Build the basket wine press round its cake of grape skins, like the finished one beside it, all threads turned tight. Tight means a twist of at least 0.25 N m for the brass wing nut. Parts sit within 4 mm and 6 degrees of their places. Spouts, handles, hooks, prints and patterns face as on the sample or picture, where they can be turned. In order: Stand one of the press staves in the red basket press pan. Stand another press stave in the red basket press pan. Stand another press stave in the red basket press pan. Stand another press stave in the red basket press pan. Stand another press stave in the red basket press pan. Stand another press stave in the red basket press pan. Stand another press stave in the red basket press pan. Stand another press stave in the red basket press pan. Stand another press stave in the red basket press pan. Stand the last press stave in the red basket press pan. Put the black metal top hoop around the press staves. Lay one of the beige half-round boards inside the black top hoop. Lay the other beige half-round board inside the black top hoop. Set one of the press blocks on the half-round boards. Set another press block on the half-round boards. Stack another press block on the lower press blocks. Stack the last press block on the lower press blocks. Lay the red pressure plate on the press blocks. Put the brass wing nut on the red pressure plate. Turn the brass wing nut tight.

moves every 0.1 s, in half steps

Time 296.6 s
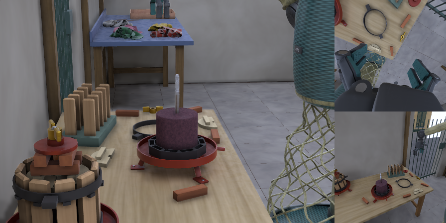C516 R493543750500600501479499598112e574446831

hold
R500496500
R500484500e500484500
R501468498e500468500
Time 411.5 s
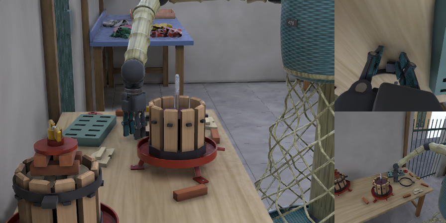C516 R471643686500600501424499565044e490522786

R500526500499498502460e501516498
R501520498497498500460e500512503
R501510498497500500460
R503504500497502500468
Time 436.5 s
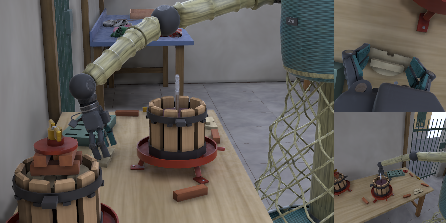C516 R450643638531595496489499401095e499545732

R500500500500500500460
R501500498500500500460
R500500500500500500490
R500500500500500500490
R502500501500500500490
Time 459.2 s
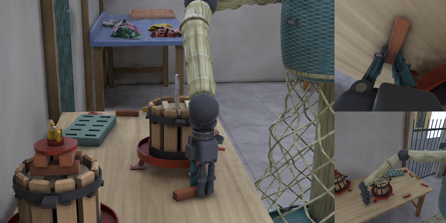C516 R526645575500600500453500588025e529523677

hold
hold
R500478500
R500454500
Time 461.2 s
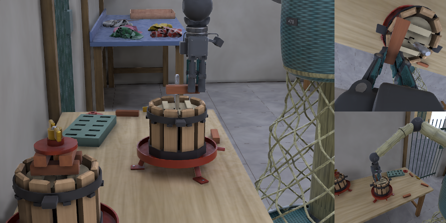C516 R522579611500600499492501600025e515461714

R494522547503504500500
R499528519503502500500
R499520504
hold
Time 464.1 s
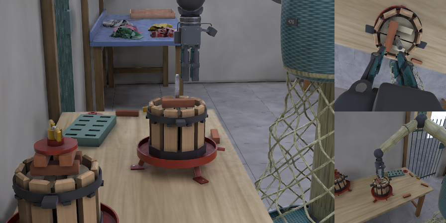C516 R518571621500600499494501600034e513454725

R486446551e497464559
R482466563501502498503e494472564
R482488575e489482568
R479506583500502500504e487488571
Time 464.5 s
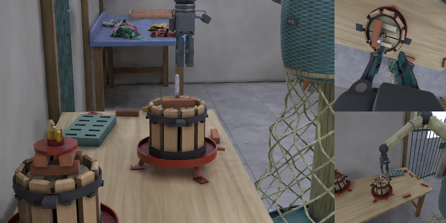C516 R514565636500600499495501600038e512448739

R473524594502504501500e483496576
R471538604e481502579
R471548611501504498500e481508582
R471550614e483510586
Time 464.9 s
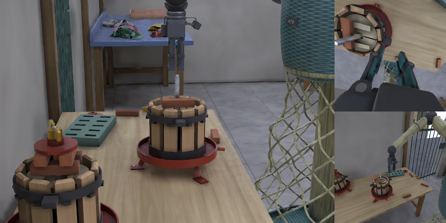C516 R508574658500600499498501600038e508448757

R471550614500504500500e486512586
R468550615502504501504e488514587
R464550614e489520585
R461552612502504501500e492524585
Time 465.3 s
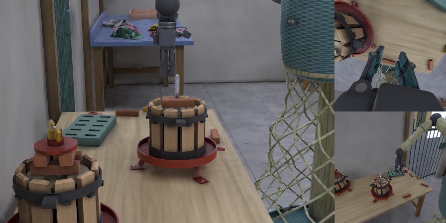C516 R500585683500600499500501600042e505451776

R456552608e493526583
R451552608500504500500e496528583
R448550605e498532579
R444552605503504500500e500536580
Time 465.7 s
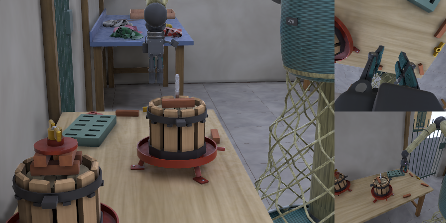C516 R489596707500600499503501600042e504458795

R438550603502504501500e502536577
R434550600502504501500e502538570
R434550598502504501500e503542566
R432552597502504501500e504544561
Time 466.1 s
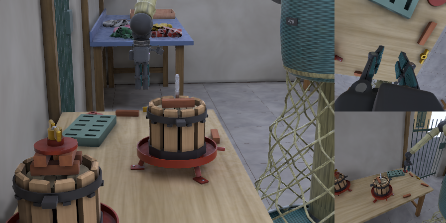C516 R475607728501600499506501600042e504467811

R431550595e506542558
R431550595502502501500e505546552
R432552597502504501500e506546551
R433554595e505548545
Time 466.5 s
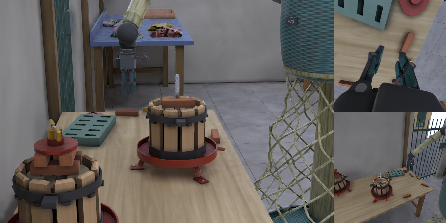C516 R459618749500600500508500600042e506477824

R437556590e503544534
R443556577502502501500e500544524
R460546553
R477536530
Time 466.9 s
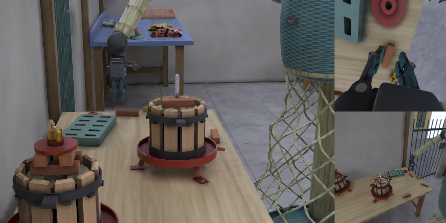C516 R449630764501600500509500600042e506487829

R490518510
R499504502
hold
hold
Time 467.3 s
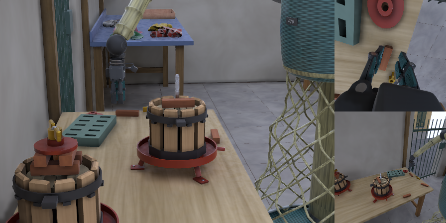C516 R448631765500600500509500600042e505489829

hold
hold
R501516491
R500534486
R499544487
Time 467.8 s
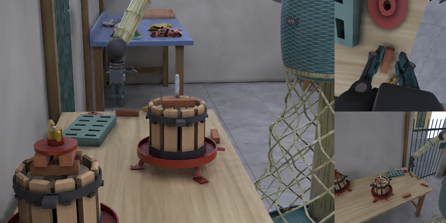C516 R448636763500600500509500600042e503490826

R499544494e489528488
R500538500e491528491
R502528501
R501514498
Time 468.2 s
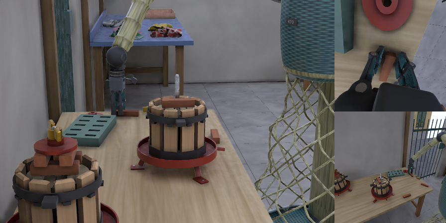C516 R448644763500600500509500600042e501496823

hold
hold
R502498501499500502460
R500500500499500502460
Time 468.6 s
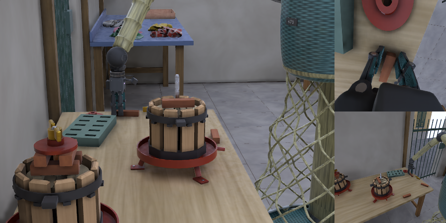C516 R448644763500600500509500600036e501496823

R500498500500500500460
R500498500500500500474
hold
hold
R501478498
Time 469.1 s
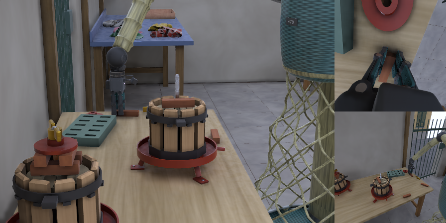C516 R448644763500600499509501600025e501496823

R503458495
R510444475
R520442451501498498500e502464490
R526438421e495462469
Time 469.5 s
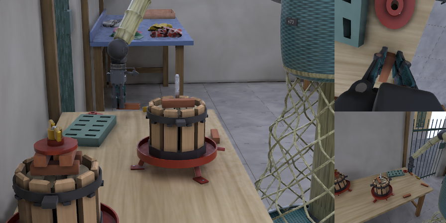C516 R450634758499600500509501600025e502489823

R533440401500496500500e491458454
R540442391e489458443
R541442387498496499500e488462438
R541444387e488462433
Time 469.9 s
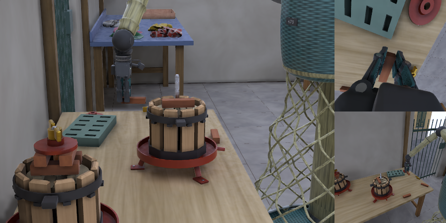C516 R458621736499600500506500600025e500480812

R540444387501496498500e491462430
R542446388501496498500e492466428
R540446387500496500500e495466428
R539446388498496499500e497468427
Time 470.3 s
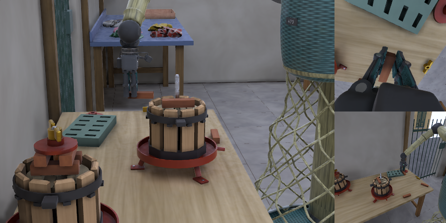C516 R467609711500600500503500600025e499471796

R541446389498496499500e500468427
R540444387498496499500e501470425
R540446387500496500500e502474423
R540448387500494500500e505476420
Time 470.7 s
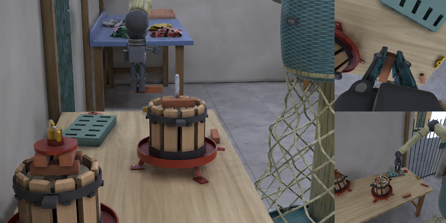C516 R475598687500600500500500600025e499465779

R539448388e508478423
R541446389498496499500e511480422
R541446389498496499500e514480422
R539446388499496502500e515482420
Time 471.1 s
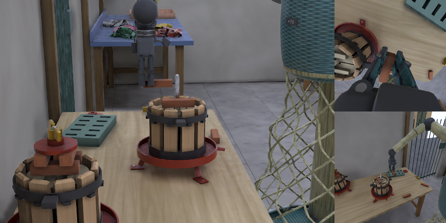C516 R484586663500600500497500600025e501460761

R540450387500496500500e516488418
R541458389e518494415
R538472394498498499500e519500418
R532492413497498500500e513510429
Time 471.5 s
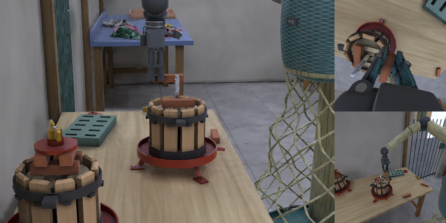C516 R493578639500600500495500600025e505458742

R523514436e507518441
R512532465e500522461
R505536486e497522480
R501526498
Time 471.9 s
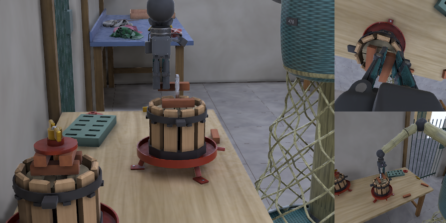C516 R496583630500600500494500600025e506462733

hold
hold
hold
R508510496
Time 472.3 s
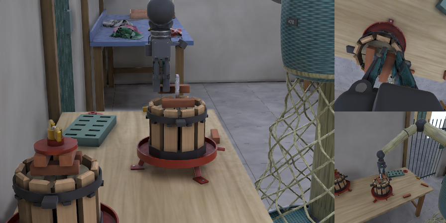C516 R496584630500600499494501600025e506463733

R515522493502498501500
R515528493
R509526494500500500500
R504522498
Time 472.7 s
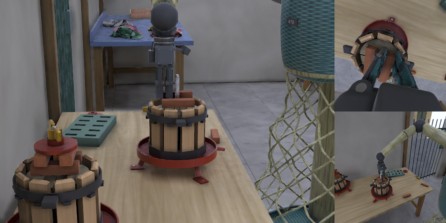C516 R499589628500600500494500600025e506465729

R499516502
R499508502
hold
hold
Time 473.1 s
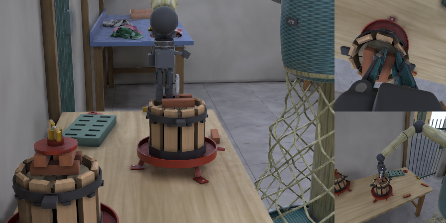C516 R499591629500600500494500600025e506466728

R502500501500500500510
R500500500500500500509
R500500500
hold
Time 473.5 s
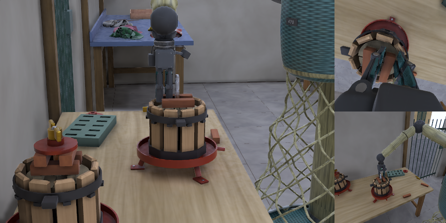C516 R499591629500600500494500600034e506466728

R502488501e497498508
R500468500e499488512
R504450508500494500500e503474524
R511442520500488500500e505466535
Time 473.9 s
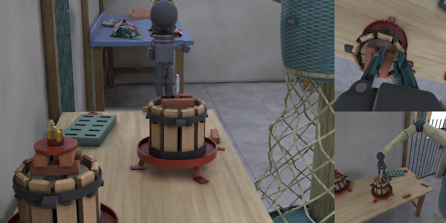C516 R499585629500600500492500600034e506463731

R518450544500482500500e500464552
R525464572500476500500e497464571
R535484593500468500504e494470581
R544500604501460498500e492480587
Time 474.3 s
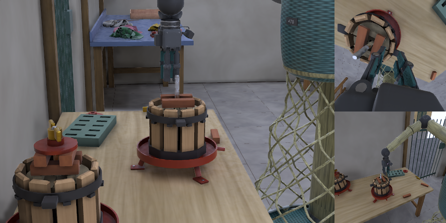C516 R504578643499600499474501597037e506455746

R555510602501454498503e493486583
R567514596503452500500e494492574
R578512584503450500500e499492558
R589512572501448498500e503490541
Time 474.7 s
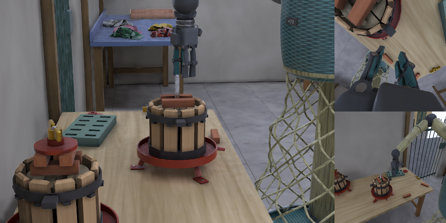C516 R518580664499600499442500582040e505452762

R593516558500450500504e504492522
R591522544502454501500e500500503
R579536534503456500500
R563550525501460498500
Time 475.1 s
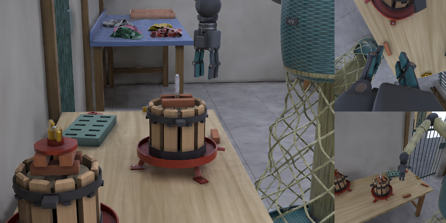C516 R537585675499600499417499556044e505451764

R548568519501462498500e484534464
R537584514501462498500e478550455
R528600510501460498500e476564447
R517612507500458500500e476574444
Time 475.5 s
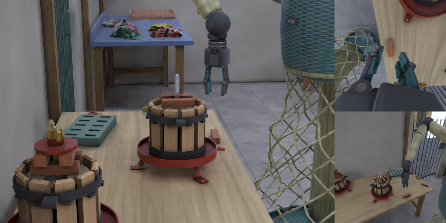C516 R545602679500600500404500530044e501461754

R509614504500460500500e477580445
R505610503500466500500e481580447
R502592501499476502500e485570458
R500566500499484502500e491552471
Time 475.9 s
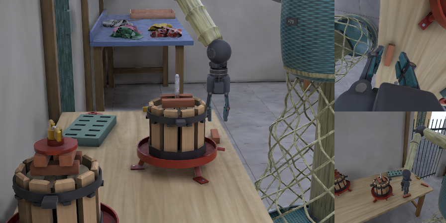C516 R547626679500600500400500504044e497478743

R500538500
R500514500500498500500
hold
hold
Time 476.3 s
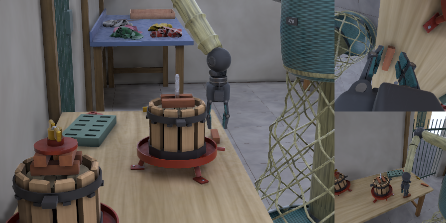C516 R546631679500600500400500501044e496482741

R501498498
R500508500
R498528499
R498542499
